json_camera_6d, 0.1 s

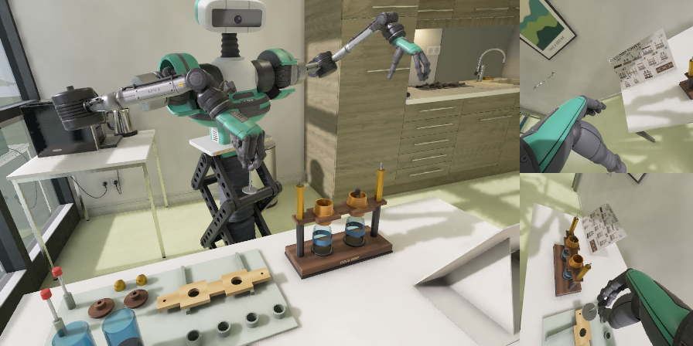R -23 -22 705, 5 92 39, 91 12 -39, 4, tips 14 35 124, 25 54 126, 6 54 125, -10 43 56, -22 41 51. L 525 -348 1042, 5 92 38, -61 -28 74, 96, tips 15 12 123, 21 -106 124, 4 -106 125, -13 -107 122, -28 -104 102. Base. Camera 1309, -5 -92 -38
{"right": {"position": [-0.023, -0.022, 0.705], "rotation": [0.411, -0.375, 0.831, 0.911, 0.123, -0.394], "gripper": 0.004, "thumb": [0.014, 0.035, 0.124], "index": [0.025, 0.054, 0.126], "middle": [0.006, 0.054, 0.125], "ring": [-0.010, 0.043, 0.056], "little": [-0.022, 0.041, 0.051]}, "left": {"position": [0.525, -0.348, 1.042], "rotation": [-0.791, 0.273, -0.548, -0.610, -0.275, 0.743], "gripper": 0.096, "thumb": [0.015, 0.012, 0.123], "index": [0.021, -0.106, 0.124], "middle": [0.004, -0.106, 0.125], "ring": [-0.013, -0.107, 0.122], "little": [-0.028, -0.104, 0.102]}, "base": [0.000, 0.000, 0.000]}

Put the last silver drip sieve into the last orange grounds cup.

{"right": {"position": [0.025, -0.047, 0.706], "rotation": [0.442, -0.365, 0.819, 0.895, 0.130, -0.426], "gripper": 0.000, "thumb": [0.016, 0.045, 0.121], "index": [0.023, 0.047, 0.124], "middle": [0.006, 0.052, 0.124], "ring": [-0.011, 0.043, 0.056], "little": [-0.021, 0.041, 0.051]}, "left": {"position": [0.525, -0.348, 1.042], "rotation": [-0.791, 0.272, -0.548, -0.610, -0.275, 0.743], "gripper": 0.096, "thumb": [0.015, 0.012, 0.123], "index": [0.021, -0.106, 0.124], "middle": [0.004, -0.106, 0.125], "ring": [-0.013, -0.107, 0.122], "little": [-0.028, -0.104, 0.102]}, "base": [0.000, 0.000, 0.000]}
